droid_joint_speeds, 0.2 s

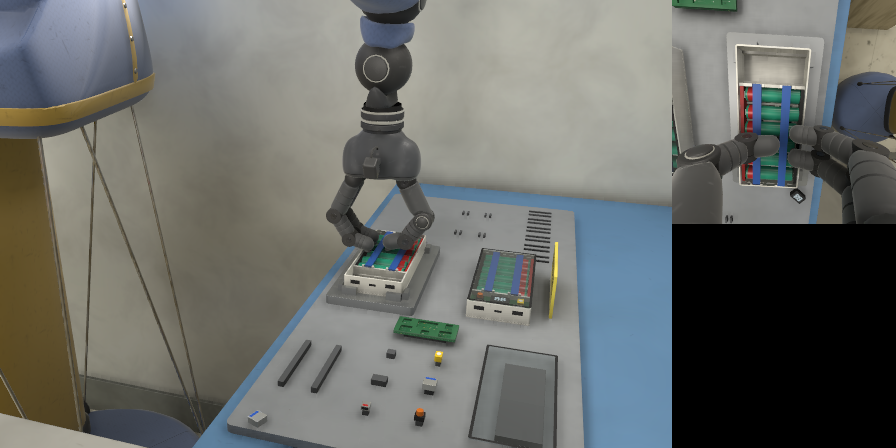R joints 96 34 -115 117 -69 -6 -2, 636 -140 47, 1 0 -100, -99 13 -1, 10, tips 0 -17 159, 15 15 160, -15 16 160. Torso joints 725. Base. Camera 739 -1048 433, -17 92 -36, 98 18 0

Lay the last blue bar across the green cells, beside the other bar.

[0.02, 0.00, 0.02, -0.06, -0.01, 0.05, -0.05, 0.93, 0.000, 0.000, 0.000, 0.000, 0.000, 0.000, 0.000, -0.001, 0.005, 0.000, 0.000, 0.000, 0.00]
